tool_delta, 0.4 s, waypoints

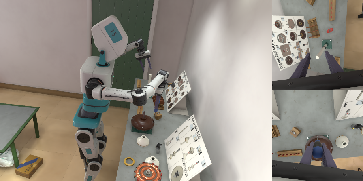R 249 812 1266, -1 100 0, -32 0 -95, 29. L 180 704 1712, 39 91 10, -92 39 3, 55. Base. Camera 1024, 5 48 87, 99 -11 0

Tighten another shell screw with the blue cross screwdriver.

R500500509501500523471 L500500500 B500500500
